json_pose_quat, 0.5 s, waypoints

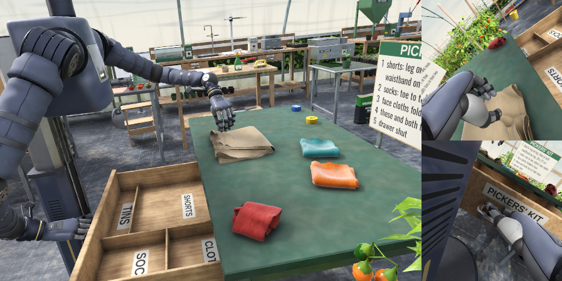R -28 -146 680, 30 25 -92, 94 8 33, 0, tips 64 96 80, 24 87 108, 5 84 111, -13 79 106, -37 107 100. L 513 94 929, 3 -21 -98, -17 96 -21, 27, tips 15 -26 124, 21 -67 125, 4 -68 125, -13 -68 122, -28 -70 109. Base. Camera 355 -960 1317, 10 92 -38, 99 -14 -9
{"right": {"position": [-0.028, -0.146, 0.680], "rotation": [0.032, 0.648, 0.735, 0.197], "gripper": 0.000, "thumb": [0.064, 0.096, 0.080], "index": [0.024, 0.087, 0.108], "middle": [0.005, 0.084, 0.111], "ring": [-0.013, 0.079, 0.106], "little": [-0.037, 0.107, 0.100]}, "left": {"position": [0.513, 0.094, 0.929], "rotation": [0.008, -0.087, 0.991, -0.105], "gripper": 0.027, "thumb": [0.015, -0.026, 0.124], "index": [0.021, -0.067, 0.125], "middle": [0.004, -0.068, 0.125], "ring": [-0.013, -0.068, 0.122], "little": [-0.028, -0.070, 0.109]}, "base": [0.000, 0.000, 0.000]}

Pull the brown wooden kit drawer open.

{"right": {"position": [-0.047, -0.147, 0.683], "rotation": [0.034, 0.646, 0.735, 0.204], "thumb": [0.065, 0.096, 0.080], "index": [0.023, 0.080, 0.105], "little": [-0.032, 0.099, 0.105]}, "left": {"position": [0.512, 0.093, 0.930], "rotation": [0.009, -0.087, 0.991, -0.105], "gripper": 0.026, "index": [0.021, -0.068, 0.125], "middle": [0.004, -0.068, 0.126]}}
